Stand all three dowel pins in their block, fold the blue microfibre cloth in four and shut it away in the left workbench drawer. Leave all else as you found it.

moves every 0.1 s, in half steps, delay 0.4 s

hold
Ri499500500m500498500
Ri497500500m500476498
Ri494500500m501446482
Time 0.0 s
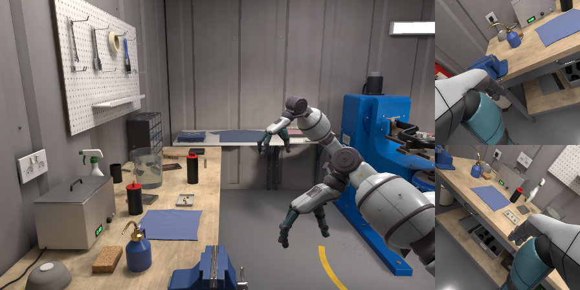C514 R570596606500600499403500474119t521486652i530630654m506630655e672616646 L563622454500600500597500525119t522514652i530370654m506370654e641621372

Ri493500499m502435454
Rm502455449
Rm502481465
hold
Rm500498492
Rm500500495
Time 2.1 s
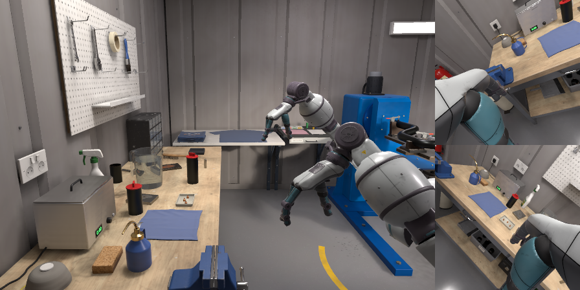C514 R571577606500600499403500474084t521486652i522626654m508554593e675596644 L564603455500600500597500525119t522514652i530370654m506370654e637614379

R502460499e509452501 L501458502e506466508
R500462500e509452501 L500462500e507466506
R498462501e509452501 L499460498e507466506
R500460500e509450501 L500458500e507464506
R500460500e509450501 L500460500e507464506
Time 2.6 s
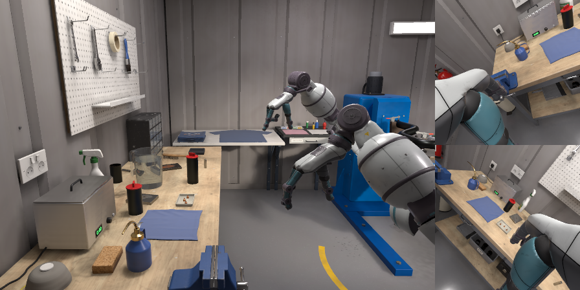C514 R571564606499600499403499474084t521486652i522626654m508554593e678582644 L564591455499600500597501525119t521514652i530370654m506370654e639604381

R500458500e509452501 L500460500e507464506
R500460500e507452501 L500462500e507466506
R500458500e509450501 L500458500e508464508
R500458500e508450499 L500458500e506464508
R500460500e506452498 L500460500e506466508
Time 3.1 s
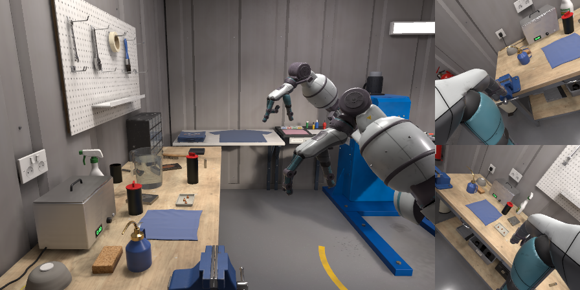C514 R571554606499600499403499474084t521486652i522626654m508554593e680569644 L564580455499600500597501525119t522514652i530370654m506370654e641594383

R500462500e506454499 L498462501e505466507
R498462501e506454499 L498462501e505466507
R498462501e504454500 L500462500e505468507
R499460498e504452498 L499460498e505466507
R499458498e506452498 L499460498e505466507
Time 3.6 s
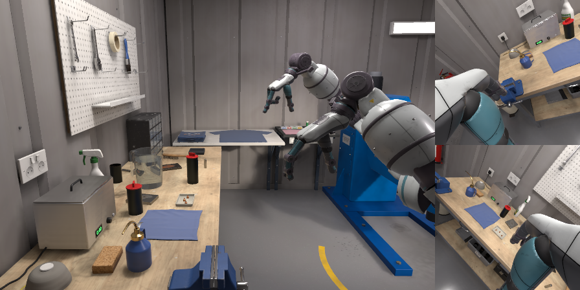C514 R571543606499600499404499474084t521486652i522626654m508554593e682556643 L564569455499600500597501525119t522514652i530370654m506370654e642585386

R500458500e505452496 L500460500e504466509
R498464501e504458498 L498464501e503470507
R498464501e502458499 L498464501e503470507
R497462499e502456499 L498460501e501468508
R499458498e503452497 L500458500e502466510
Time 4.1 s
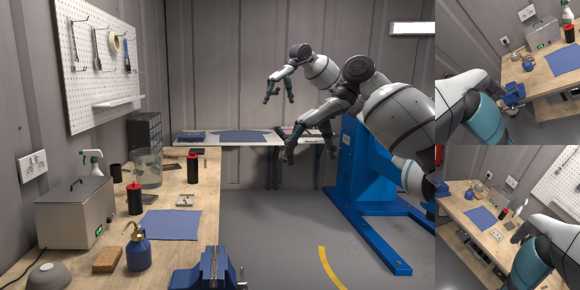C514 R571533606499600499403499474084t521486652i522626654m508554593e683543643 L564559454499600500597501525119t522514652i530370654m506370654e643575388

R500458500e503454497 L500460500e501468508
R500460500502500499500e500456496 L499460498e500470511
R498462501e501458497 L497462499e498472512
R497464499e502458499 L497466499e499474509
R497468499e503462503 L498470501e499476507
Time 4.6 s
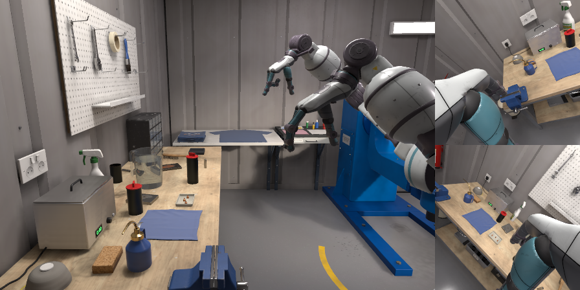C514 R570522606499600499403499474084t521486652i522626654m508554593e684531642 L564549455499600500597501525119t522514652i530370654m506370654e644567390

R499476498e503470503 L498478501e498484510
R500484500e503480501 L500484500500500500500e496494511
R498494501 Le496504506
L498498501
hold
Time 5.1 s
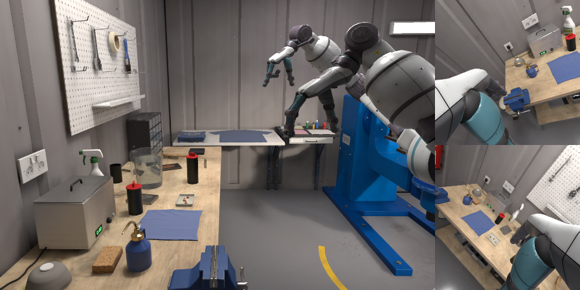C514 R570513606500600499403500474084t521486652i522626654m508554593e685520642 L563539454499600500597501525119t522514652i530370654m506370654e644559393

hold
hold
hold
hold
R500500504
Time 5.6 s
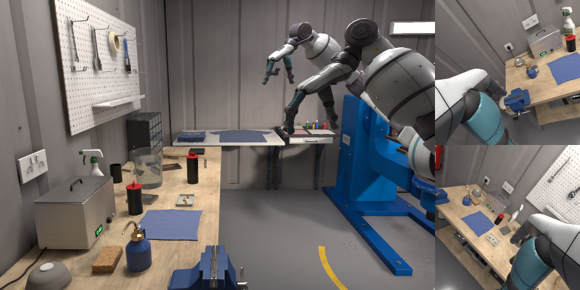C514 R569511606500600499403500474084t521486652i522626654m508554593e685518642 L563538454499600500597501525119t522514652i530370654m506370654e643559394

R499502513500504500500
R501506522500506500500
R505508531500508500500 L500498500
R504510540501510502500
R503512549499512503500
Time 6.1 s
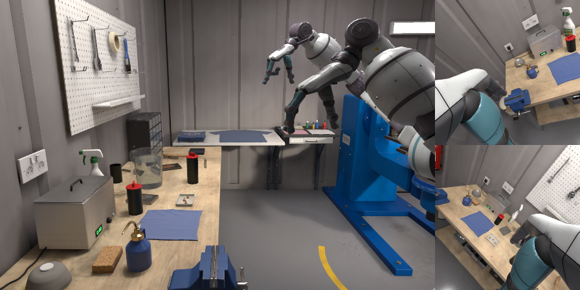C514 R570511606500600499403500474084t521486652i522626654m508554593e685518642 L563538454499600500597501525119t522514652i530370654m506370654e643559394

R504516555499514503500e519518518
R505522563501516502500e521518519
R507524567501518502500e522524521
R507528571501518502500e521530524
R506532576501518502500e521534524
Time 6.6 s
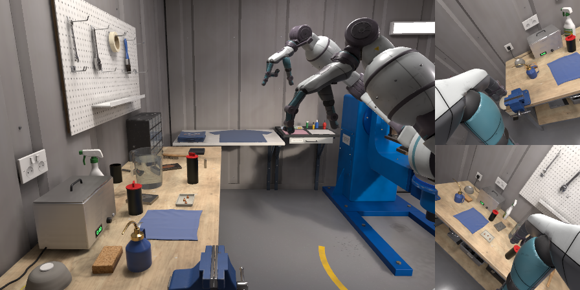C514 R570513615499600499402499482084t521486652i522626654m508554593e687522645 L563537454499600500597501525119t521514652i530370654m506370654e643559394

R505538578499520503500e520538526
R505542578499522503500e517542525
R505546576501522502500e517544523
R504552575501522502500e514546522
R500554572501520502500e509548522
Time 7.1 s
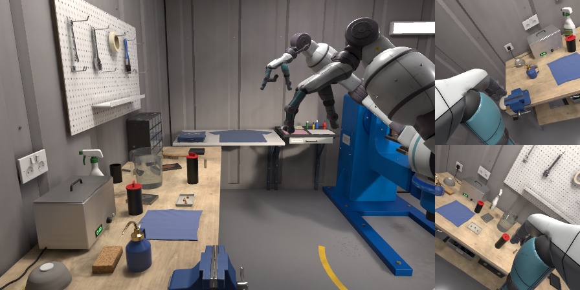C514 R572520632497600499400497497084t521486652i522626654m508554593e693529651 L563537454499600500597501525119t522514652i530370654m506370654e643559394

R496558567501520502500e509550520
R494560561501520502500e503550518
R491564554501520502500e498552516
R487564547501518502500e497554514
R484564539503516501500e490552511
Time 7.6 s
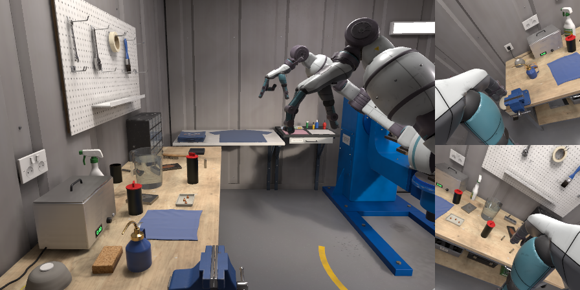C514 R573533652494600498402495517084t521486652i522626654m508554593e697541657 L563537454499600500597501525119t521514652i530370654m506370654e643559394

R479560533503516501500
R475558524503516501500e485548504
R472556516503514503500e482550503
R469552509503512503500e481550502
R466546502504510505500e476544500
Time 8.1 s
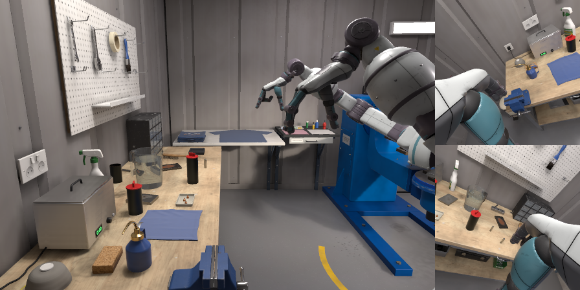C514 R570551667492600499406493534084t521486652i522626654m508554593e696559662 L563537454499600500597501525119t521514652i530370654m506370654e643559394

R465542495504510505500e475542498
R463534490504508505500e469538494
R463528485504508505500e469532494
R462526482506506504500e468530492
R462518477507504506500e469528489
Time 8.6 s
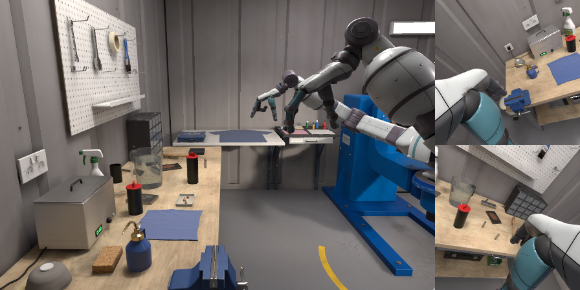C514 R562563670489599502411489544084t521486652i522625654m508554593e691569662 L563537454499600500597501525119t521514652i530370654m506370654e643559394

R464512476505504507500e472522490
R467510475505504507500e474516490 Le501500502
R470506476505504507500e476512491 Le501500502
R473504477504502505500
R473500479504502505500
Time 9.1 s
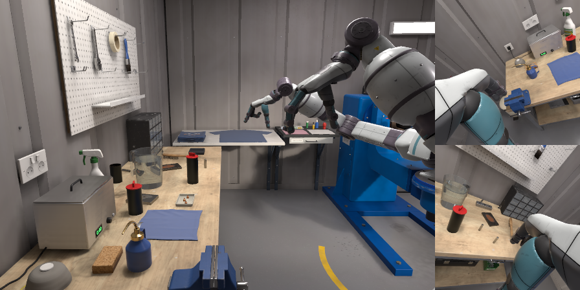C514 R552570666485599507414484549084t521486652i522625654m508554593e683577660 L563537454499600500597501525119t521514652i530370654m506370654e643559394

R476500480504502505500
R481498482504502505500
R487498486
R491498489e502486504
R493500494501500502500
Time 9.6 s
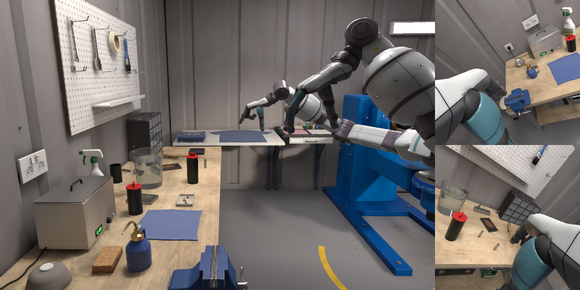C514 R544571661481597511416478550084t521486652i522625654m508554593e675582657 L563537454499600500597501525119t521514652i530370654m506370654e643559394

hold
hold
hold
R500500500
hold
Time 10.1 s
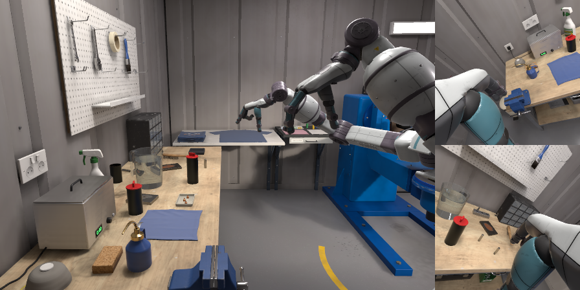C514 R541571657478597513418475551084t521486652i522625654m508554593e673582656 L563538454499600500597501525119t522514652i530370654m506370654e643559394

Li499500500m500502500
Li497500500m500524498
Li495500500m500553482
Li494500499m502565454
Li495500499m503546450
Li497498499m502519466
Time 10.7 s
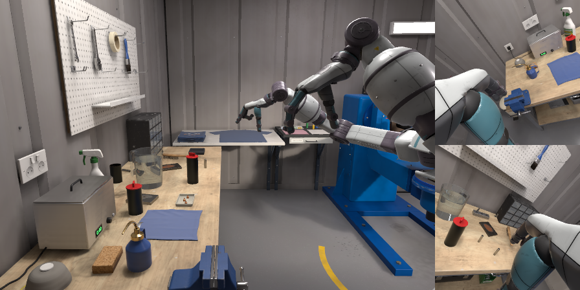C514 R540571657478597513418474550084t521486652i522625654m508554593e673582656 L563537454499600500597501525119t522514652i530370654m506370654e643559394

hold
Lm500502492
Lm500500494
Ri500504499m500500501
Ri503504499m499502516
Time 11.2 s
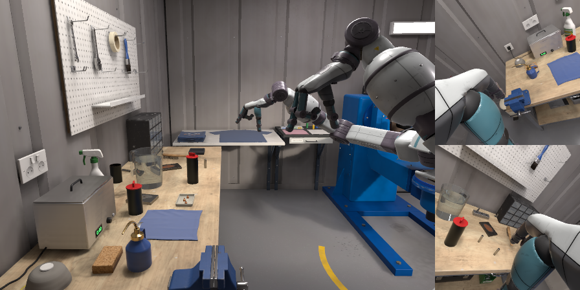C514 R540571657478597513418474550084t521486652i522625654m508554593e673582656 L563537454499600500597501525084t522514652i522374654m508445602e643559394

Ri506503499m498515540
Ri507501500m498551554
Rm498564540
Rm500551517
Rm500529502
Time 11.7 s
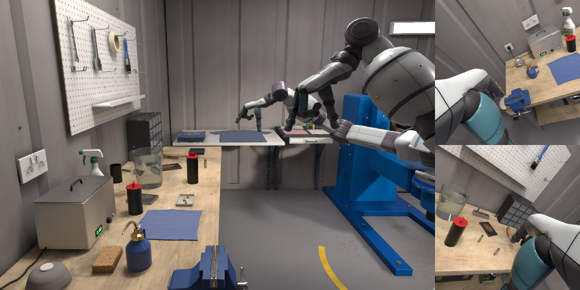C514 R540571657478597513418474550085t521486652i523628653m508554598e673582656 L563537454499600500597501525085t522514652i522370653m508445593e643559394

Rm500514500
Ri500499501m500501500
R505500487500498500500t500503501i500492501m500492500 L501504493502498499500t500497501i500504501
R511502469500496500500t500507501i500488501m500488500 L502508484503492503500t500493502i500507502e509504481
R519502448502494499500t500510501i500488500m500489500e517494508 L503514471504488505500t500490501i500509501e519502463
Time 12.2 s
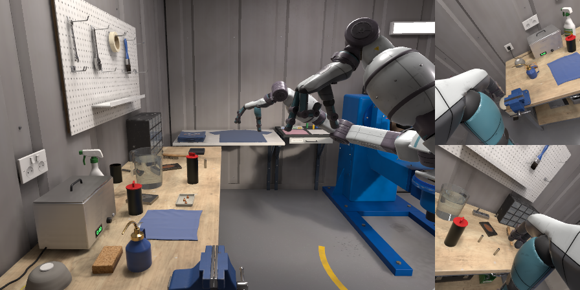C514 R540571657478597513418474550119t521486652i530629653m506624655e673582656 L563537454499600500597501525085t522514652i522370653m508445593e643559394

R523502431500490500500t500510500i500490500m500490500 L504516463507486506500t500489501i500510501e527496451
R528500418500488500500t500510500i500490500m500490500 L505518461507486506500t500490500i500510500e529494451
R532506408500488500500t500510500i500490500m500489500 L503524457507484506500t499490500i499509500e534496446
R532506403500486500500t500510500i500490500m500489500 L503526455508482508500t499491500i499510500e540492441
R532506401499486498500t500511500i500490500m500489500 L500526450510480509500t500491499i500510496e548486436
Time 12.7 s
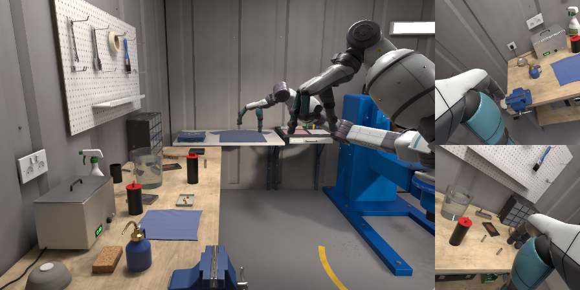C514 R542572651478597513416474548103t522494653i529617654m506617655e675582657 L563539451498600501595502530075t522507654i522378655m508445593e645560391

R533504401497486499500t500511500i500489500m500489500 L503526446510478509500t500492495i501510490e553484436
R535506400497486499500t500511500i501489500m500489500 L504530444510478509500t501491489i502509485e549492442
R535506400499486498500t500510500i501489500m500490500 L504532444510478509500t502491485i503509485e541508450
R532504401499486498500t500510500i500489500m500490500 L503528446510478509500t502493487i502509491
R532506401499486498500t500510500i500495500m500495500 L501530447510478509500t502493490i502509496
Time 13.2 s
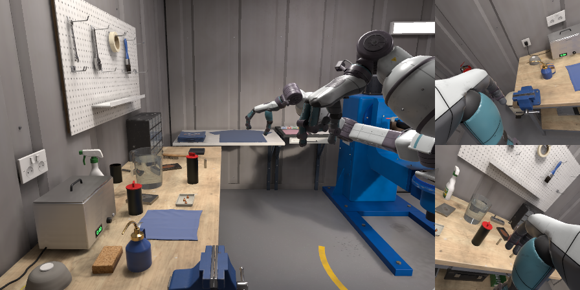C514 R551573625476596511411473537067t522512653i529599654m506598655e679579659 L563546439490599508588505546047t521489653i522398652m508445593e657556372

R531508400499484498500t500510500i500495500m500495500 L501532447510478509500t501492495i501503499
R533506399499486498500t500502500m500498500 L503532446509478507500t500491498i500503500
R533504399497486499500t501512497i500489497m500493498 L503530446508478508500t499501502i500502500m500500499
R533504401499486498500t500501500i500499500m500499500 L503530446508478508500t500497500i501509497m500500496
R533506401499486498500 L503530446508478509500t500499499i500502500m500501500e530524469
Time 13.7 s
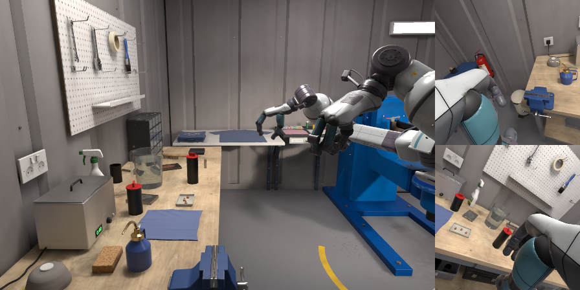C514 R560574599474596508407473526036t522528653i530584655m506584655e675582657 L564554425480597514577507564025t524475634i525413635m508445593e666562361

R533506401499486498500t500508498i500496499m500498499 L504530448510478509500i500501500m500500501
R533506401499486498500t499500500i500501500m500501500 L504530448509478507500t501491497i501506499m500500499
R533506401499486498500t500502500i500499500m499500500e439518459 L503530451508480508500t500499500i500498501m500500501
R532506401499486498500t500497502i500505502m500503501e437518455 L502528454508480508500t500500501
R532506403500486500500i500503501e437516451 L502524460508482508500t500503501
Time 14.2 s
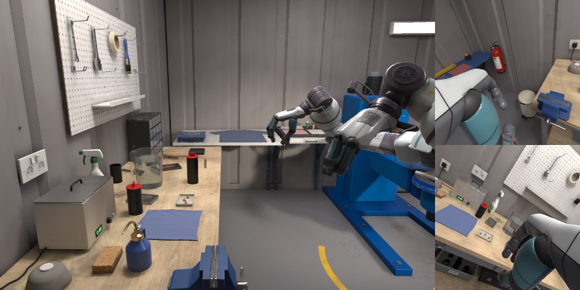C514 R568576575474596505405473515026t522533653i530580654m506580654e665586652 L564561412470594517564506577017t524469634i526419634m508446591e671568355

R531506406500486500500e438514448 L502522460507484506500t500501500
R528504414499488498500e441512449 L502520464505486507500
R526504424499490498500e446512451 L502520469504486505500
R521504437499490498500e457508455 L502516475503488503500
R518502446500492500500e469496468 L502510480503490503500
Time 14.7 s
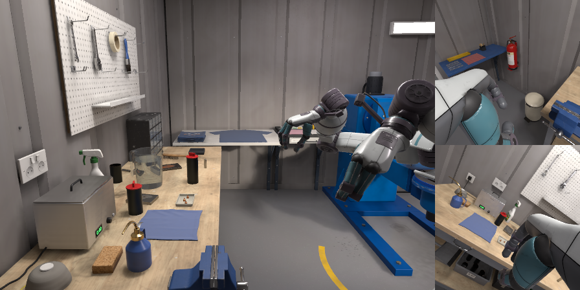C514 R577577549473596501404473503025t522535653i530581655m506581654e649591641 L564568400461590519548503588015t524467633i526416635m508446593e678575349

R514502457500494500500e481482480 L501510482503492503500
R512502467500494500500e487480486 L502510484503494503500
R508500479e492488492 L502508488501496502500
hold
hold
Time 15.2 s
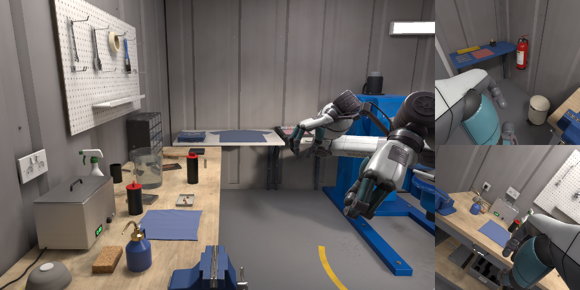C514 R583578530474596499404474494026t522535654i530581655m506581654e636593630 L564572392455588518538501593016t524467633i526416635m508446593e681578346

hold
hold
hold
hold
hold
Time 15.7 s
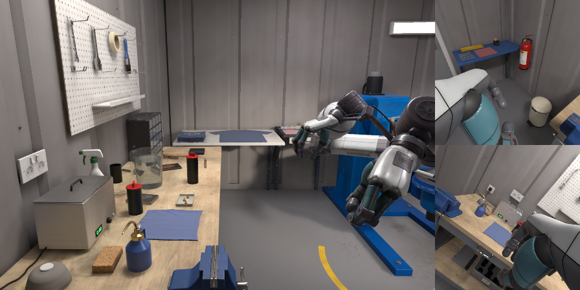C514 R585578525474596498404474492026t522535654i530581655m506581654e634590628 L564574390453587517535500594016t524467633i526416635m508446593e683580345

B501498500
B501496499
R498502501 B502495499
B502493499
B503492499
B503491499
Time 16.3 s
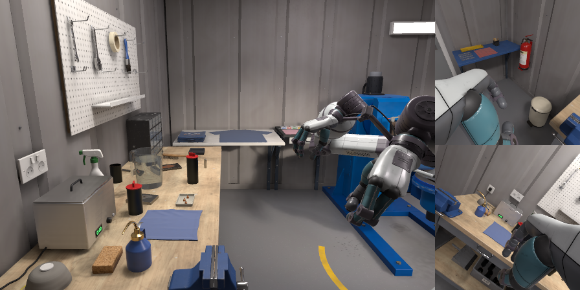C514 R585578525474596498404474492026t522535654i530581655m506581654e634590628 L564574390453587517535500594016t524467633i526416635m508446593e682580346

B504490498
B504488498
B504486498
B505485498
B506484497
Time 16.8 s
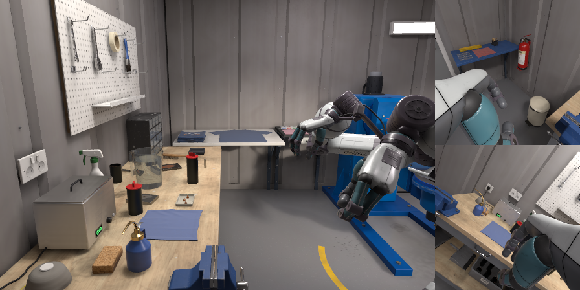C514 R582578530474596498404474492026t522535654i530581655m506581654e632590633 L561574395453587518535500594016t524467633i526416635m508446593e679580350

B506483497
B506481497
B507480497
B507479496
B507478496
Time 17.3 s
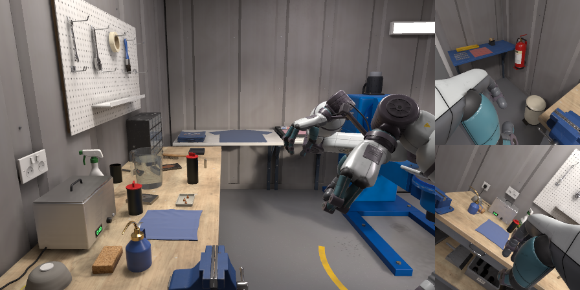C514 R578578538474596499404474493026t522535654i530581655m506581654e629590639 L556574403453587518536500593016t524467633i526416635m508446593e674580356

B508476496
B509475496
B509474496
B509473496
B510472496
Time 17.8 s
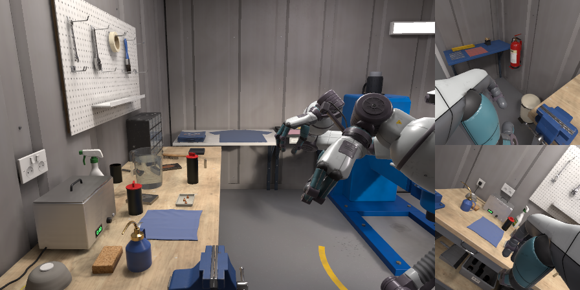C514 R572578550474596499404474494026t522535654i530581655m506581654e625590650 L548574415454587519537500593016t524467633i526416635m508446593e666580367

B510471495
B510470495
B510468495
B511467495
B511467494
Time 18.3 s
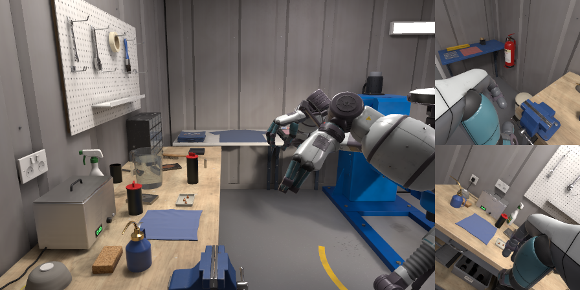C514 R564578567474596499404474496026t522535654i530581655m506581654e618590667 L538574432454587519539500592016t524467633i526416635m508446593e654580383

B512466494
B512465494
B512464495
B512463494
B513463494
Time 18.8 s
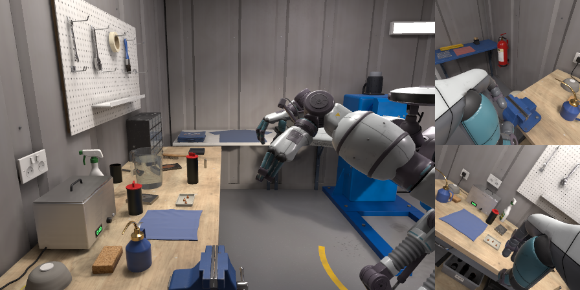C514 R556578584474596500404474498026t522535654i530581655m506581654e613590682 L527574450454587520541500591016t524467633i526416635m508446593e644580397

B513462494
B513461494
B513461494
B513460493
B514460493
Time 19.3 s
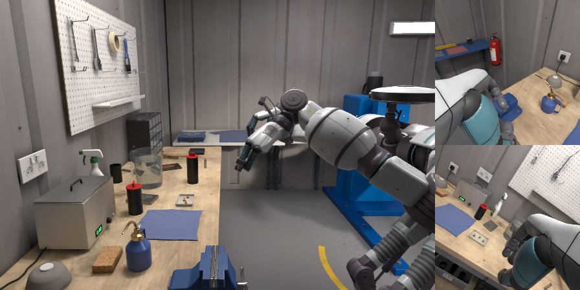C514 R547578605474596500404474500026t522535654i530581655m506581654e606590701 L515573472455587521542500591016t524467633i526416635m508446593e631580416

B514459493
B514459494
B514458493
B514458493
B514457493
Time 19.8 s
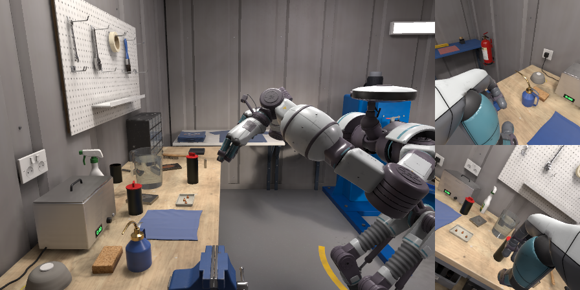C514 R537578628474596501404474502026t522535654i530581655m506581654e598590723 L503573496455587522545500590016t524467633i526416635m508446593e617580437

B514457493
B515457493
B515457493
B515457493
B514457493
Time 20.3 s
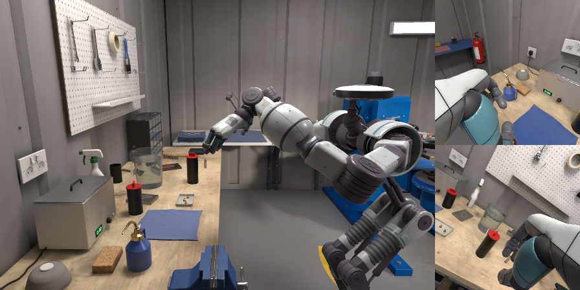C514 R528578653474596502404474504026t522535654i530581655m506581654e591590746 L490574522456587523547500588016t524467633i526416635m508446593e603580460

B514457493
B514457493
B515457493
B515457493
B514458493
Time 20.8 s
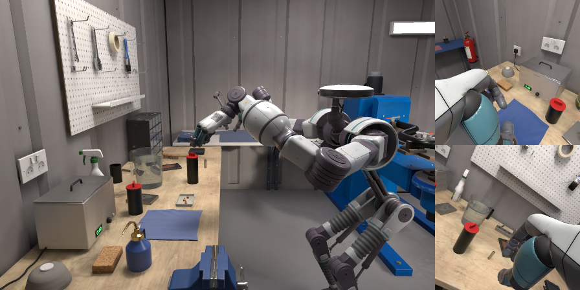C514 R519579679474597502404474507026t522535654i530581655m506581654e584590771 L477574549457587524549500587016t524467633i526416635m508446593e588580484

B514458493
B514458494
B514458494
B514458493
B514459493
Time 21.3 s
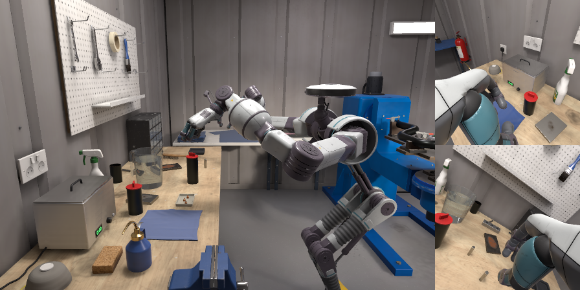C514 R510579705474597503404474509026t522535654i530581655m506581654e578590795 L465574576457587525551500586016t524467633i526416635m508446593e575580508

B514459493
B514460494
B513460494
B513461494
B513462493
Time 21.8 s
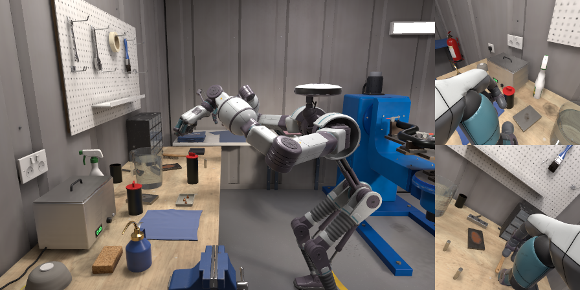C514 R502579733474596504404474512026t522535654i530581655m506581654e572590823 L454574605458587527554500584016t524467633i526416635m508446593e560580537

B513463494
B512463494
B512464494
B512465494
B512465495
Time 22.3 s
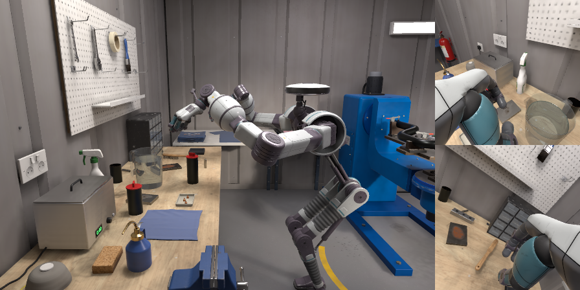C514 R496578754474596504405474514026t522535654i530581655m506581654e568590841 L445574627458587527555500583016t524467633i526416635m508446593e551580555

B511466495
B511467495
B511468494
B511469495
B510471495
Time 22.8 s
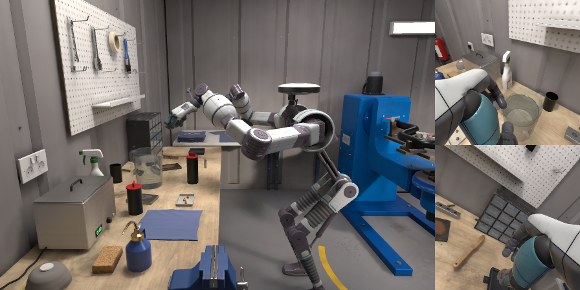C514 R491578776474596505405474516026t522535654i530581655m506581654e565590862 L437574650459587528557500582016t524467633i526416635m508446593e542580576

B509472496
B509472495
B509473496
B509475496
B508476496
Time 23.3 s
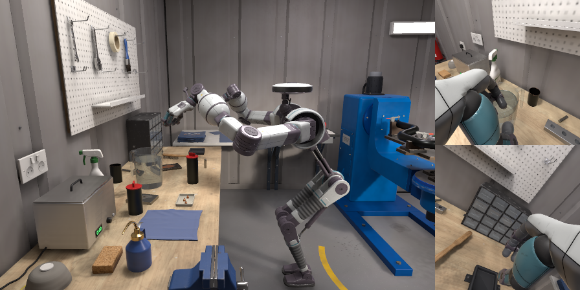C514 R486579797474597505405474518026t522535654i530581655m506581654e562590883 L430574672460587529559500581016t524467633i526416635m508446593e532580598

B508477496
B507478496
B507480497
B507481497
B506482497
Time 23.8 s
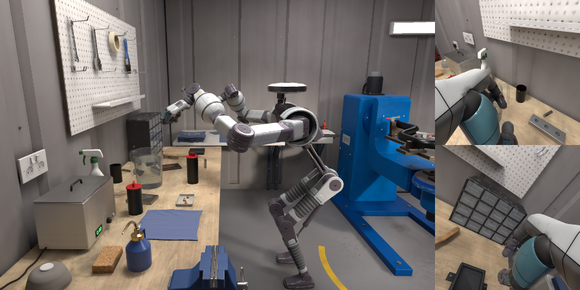C514 R483579811474597506405474519026t522535654i530581655m506581654e560590895 L425574687460587530560500580016t524467633i526416635m508446593e527580610

B506483497
B505485498
B505486498
B504487498
B504489498
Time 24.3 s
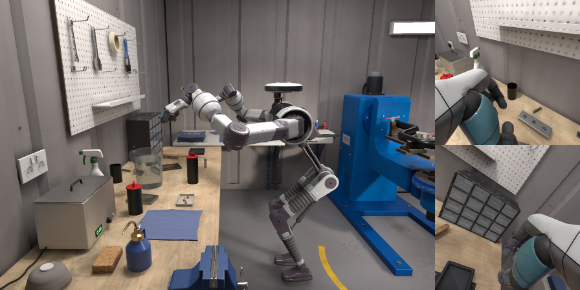C514 R481579823474597506406474520026t522535654i530581655m506581654e559590906 L422574700460587530561500579016t524467633i526416635m508446593e522580622

B503491498
B503492498
B502493499
B502494500
B501496500
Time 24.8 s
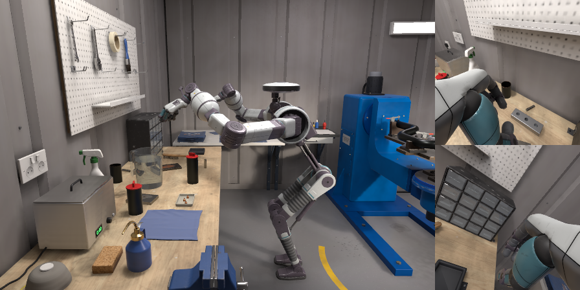C514 R479579832474596506406474521026t522535654i530581655m506581654e557590915 L419574709461587530561500579016t524467633i526416635m508446593e519580632

B501497499
hold
hold
hold
L487516495500498500500
